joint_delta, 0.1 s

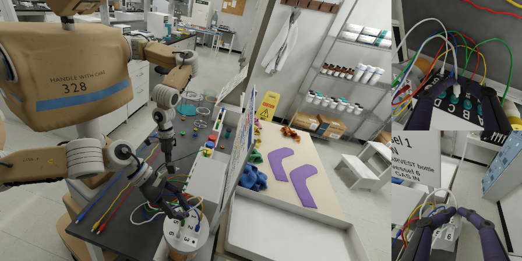R joints 59 19 -55 81 -38 -47 158, 626 -95 276, 76 28 -59, 45 -88 15, 1, tips 0 -9 146, 0 9 146. L joints 94 7 -112 92 -62 -13 122, 434 79 169, 28 -8 -96, -57 79 -23, 1, tips 0 9 146, 0 -9 146. Torso joints 617. Base. Camera 749 -362 752, -38 73 -57, 82 54 16

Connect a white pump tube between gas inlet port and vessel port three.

R453441443394783523393499t500513494i500481491 L461440461364584513344499t500485493i500522489
